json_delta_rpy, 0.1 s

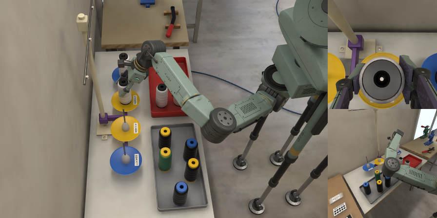R 816 -149 170, 52 -5 -85, -10 -99 0, 50. Camera 831 742 1249, -12 -57 -81, -98 18 2

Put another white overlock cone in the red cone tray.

{"arm": {"position": {"x": 0.0, "y": 0.0, "z": 11.0}, "grip": 0.34}}
